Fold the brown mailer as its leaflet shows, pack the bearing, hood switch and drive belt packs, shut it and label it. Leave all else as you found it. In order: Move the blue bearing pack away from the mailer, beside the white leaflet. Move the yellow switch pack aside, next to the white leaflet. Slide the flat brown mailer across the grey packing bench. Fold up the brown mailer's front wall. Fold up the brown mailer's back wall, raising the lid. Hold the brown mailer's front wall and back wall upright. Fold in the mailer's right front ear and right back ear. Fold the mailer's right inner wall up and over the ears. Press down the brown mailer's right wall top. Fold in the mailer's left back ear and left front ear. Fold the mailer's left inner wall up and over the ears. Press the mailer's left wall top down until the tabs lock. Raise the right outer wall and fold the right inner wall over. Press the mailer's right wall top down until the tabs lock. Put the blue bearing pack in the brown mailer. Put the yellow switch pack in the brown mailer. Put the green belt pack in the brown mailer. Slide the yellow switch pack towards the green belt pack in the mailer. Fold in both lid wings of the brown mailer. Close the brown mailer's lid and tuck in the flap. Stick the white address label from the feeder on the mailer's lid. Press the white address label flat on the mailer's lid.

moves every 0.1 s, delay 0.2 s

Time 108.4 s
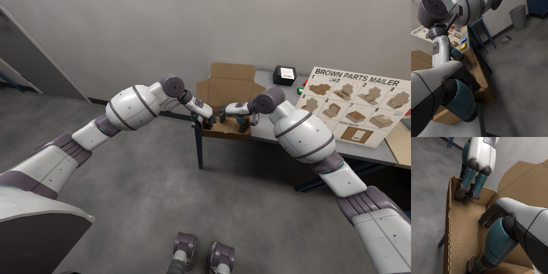C557 R533644363500600501421499562092t521501653i530612655m506614654e620613260 L497639357504600499401504512013t522456651i529423654m506422654e379605302

hold
Lt501481493i499515494m500507497
hold
hold
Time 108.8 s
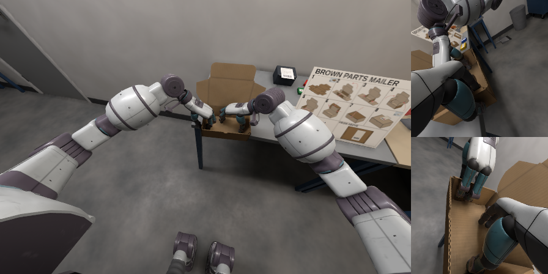C557 R533644363500600501421499562092t521501653i530612655m506614654e620613260 L497639357504600499401504512011t523455652i530424655m506423654e379605302

hold
L500500503
L498499504
L497499505
L497499505
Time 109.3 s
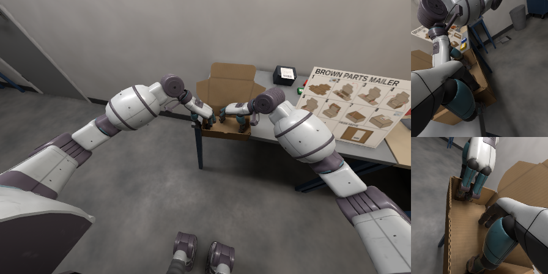C557 R533644363500600501421499562092t521501653i530612655m506614654e620613260 L497639357504600499401504512010t522454651i529425654m506424654e379605302

L497498505
L497498504
L497498504
hold
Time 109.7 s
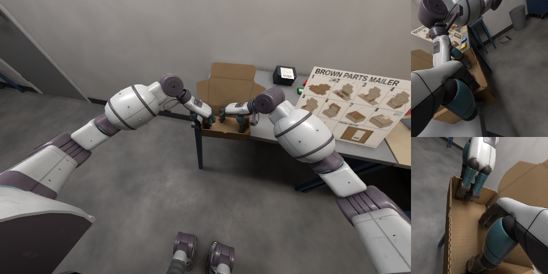C557 R533644363500600501421499562092t522502653i530613655m505615654e620613260 L496639357504600499401504513009t522453651i529424654m506423654e379605301

L498498503500500500500t502485494i500516495m500508497
hold
L498498503500500499500
L497499503499501494500
L496499503498502489500
L496499503498501487500
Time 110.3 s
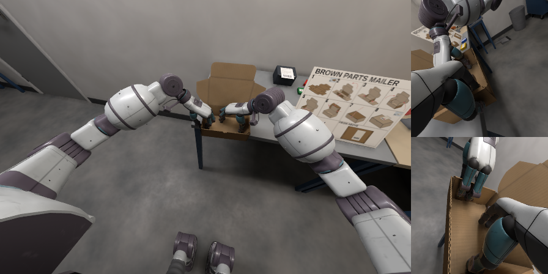C557 R533644363500600501422499562091t522502653i530613655m505615654e620613260 L496639358505600499401505513009t522452651i529423655m505422654e378605301

L496500503498500486500
L497500503498500487500
L497500503498500488500
hold
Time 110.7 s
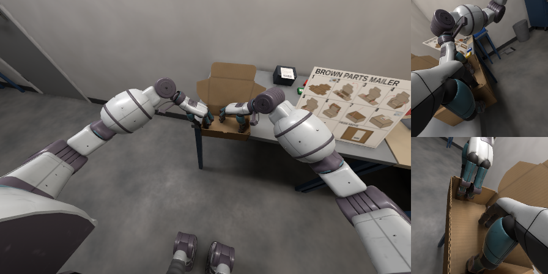C557 R533644363500600501422499562091t522502653i530613655m505615654e620613260 L496639358522597496404522515008t522452651i529423655m505423654e376608295

L499499502500499497500i500517494
Lt501487496
L500499502
hold
